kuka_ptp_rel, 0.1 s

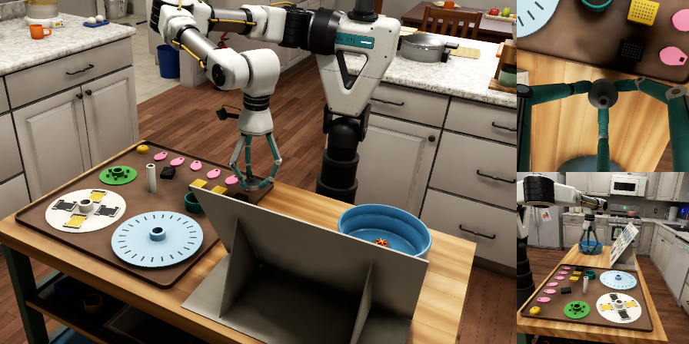R joints 105 39 -104 99 -81 83 81, 504 -106 105, 0 -1 -100, -93 38 0, 32, tips 0 -22 197, 19 12 198, -19 12 198. Torso joints 348. Base. Camera 1444 299 728, -80 -33 -50, -41 91 5

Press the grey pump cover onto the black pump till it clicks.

PTP_REL {A1 -0.42, A2 -3.53, A3 0.53, A4 -1.70, A5 0.21, A6 -0.03, A7 1.86}
GRIP(30.3)
